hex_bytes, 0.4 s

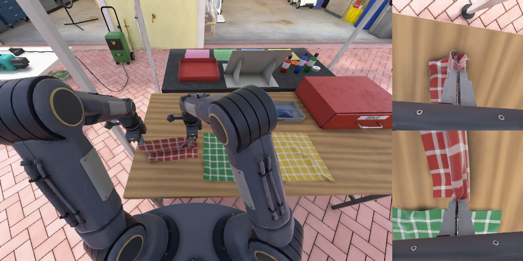R -20 585 416, 1 100 1, -9 -1 100, 2. L -265 584 394, 0 100 2, -9 -2 100, 2. Base. Head 0 52. Camera 693, 0 78 62, 100 0 0

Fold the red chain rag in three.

7FA7E675180C7B87F1FFF7F97E074F81A84B802FFF800800800800800
